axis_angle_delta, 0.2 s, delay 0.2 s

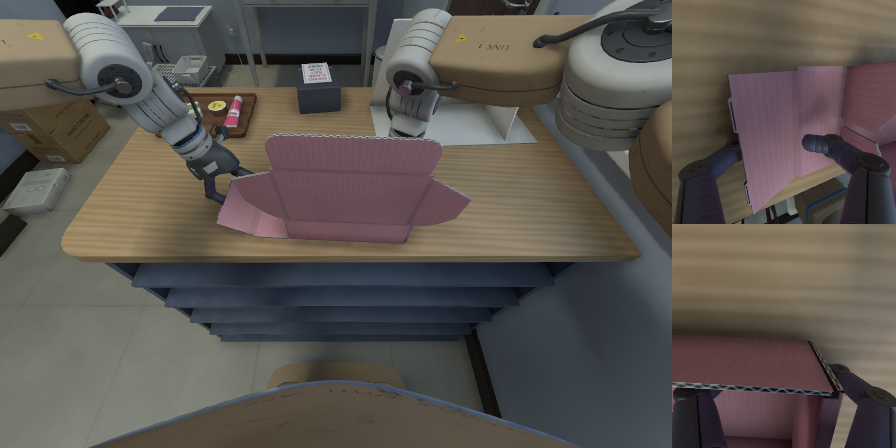R 492 -117 860, 0 3 -100, -5 -100 -3, 47, tips 0 -31 130, 0 33 131. L 461 183 877, -2 -34 -94, -5 -94 34, 36, tips 0 27 130, 0 -26 131. Base. Head 0 54. Camera 99 1 1311, 58 0 -82, 0 -100 0

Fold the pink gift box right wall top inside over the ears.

right position: -0.1 0.0 -0.4; rotation: -0.99 0.15 -0.05 0.5; gripper: 3.2; thumb: 0.0 -0.1 0.2; index: 0.0 -0.8 -0.2
left position: -0.2 -4.1 4.3; rotation: -0.85 -0.34 -0.40 0.1; gripper: 3.6; thumb: 0.0 0.0 0.0; index: 0.0 0.1 -0.1
base: 0.0 0.0 0.0
